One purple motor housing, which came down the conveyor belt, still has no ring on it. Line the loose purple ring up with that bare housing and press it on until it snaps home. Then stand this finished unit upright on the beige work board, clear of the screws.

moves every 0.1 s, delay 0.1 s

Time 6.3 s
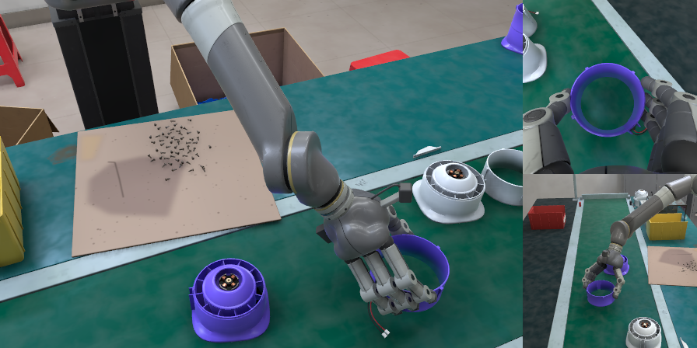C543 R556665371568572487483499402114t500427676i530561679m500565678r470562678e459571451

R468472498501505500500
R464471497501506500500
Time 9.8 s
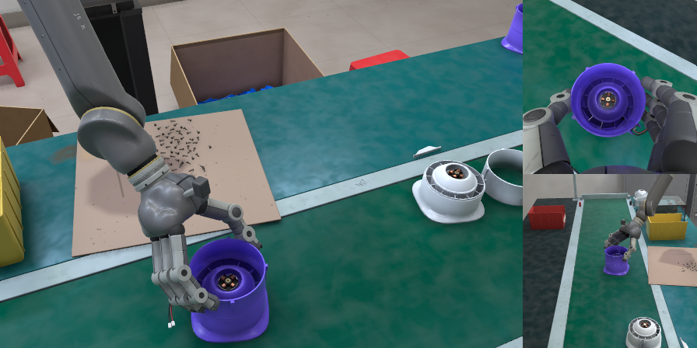C543 R483661366557571459442499419113t500428676i530560678m500565678r470562678e407533441

R500517500
R500517500
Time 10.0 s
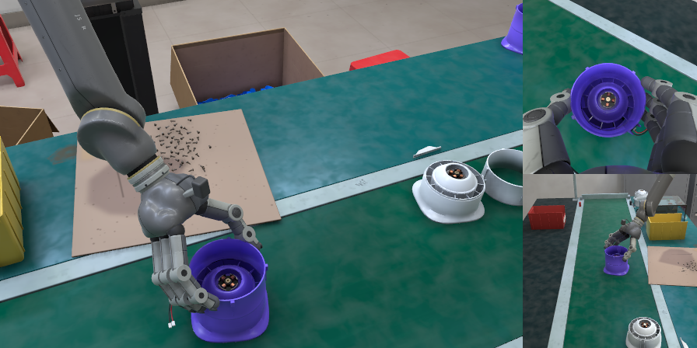C543 R483662366557571458442499419113t500428676i530560678m500565678r470562678e408533441

hold
hold
R500509500
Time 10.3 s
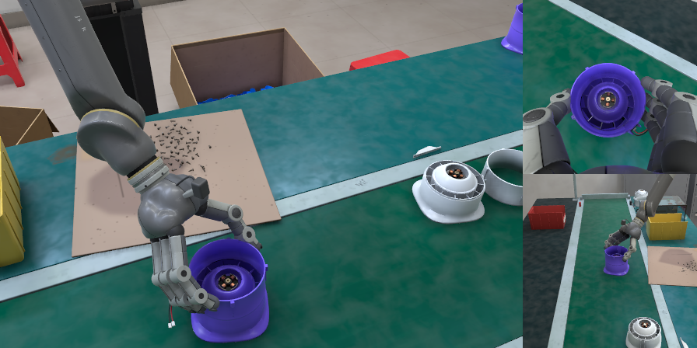C543 R483662366557571458442499419113t500428676i530560678m500564678r470562678e408534441

R500502499e494500500
R499497500e493497501
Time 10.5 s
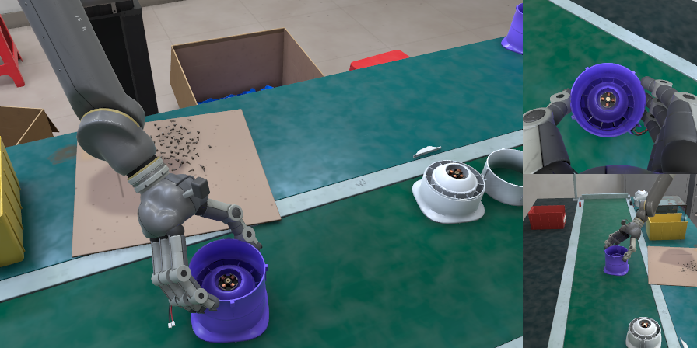C543 R482662366557571458442499419113t500428676i530560678m500565678r470562678e408533441

R498489501
R495475505
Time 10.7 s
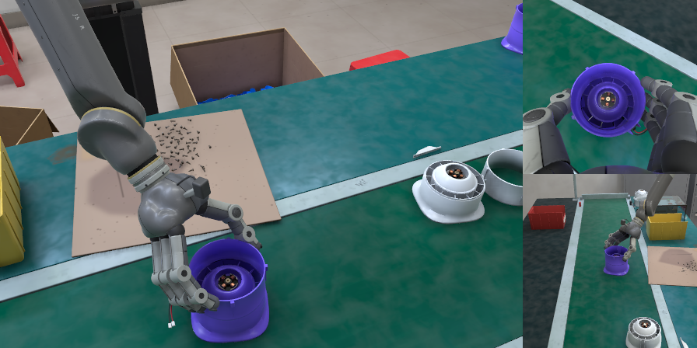C543 R482661366556572459442499419113t500428676i530560678m500564678r470562678e406533441

R489466511
R477473522
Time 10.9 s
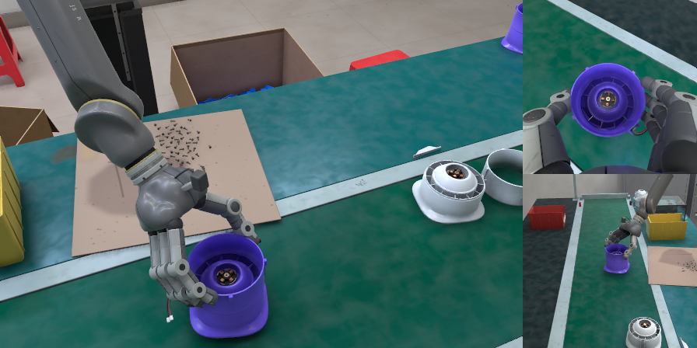C543 R482657367556572459442499419113t500428676i530560678m500564678r470562678e405529443

R469486532e489470518
R465496537e488476516
